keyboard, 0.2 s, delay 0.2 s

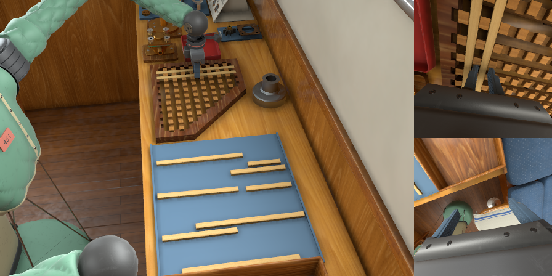R -146 797 330, 0 100 0, 2 0 -100, 110. L -39 993 1373, 0 100 0, 14 0 -99, 23. Base. Camera 1871, 0 70 71, 100 0 0

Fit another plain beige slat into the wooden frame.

L> d4 r14 s15 x1
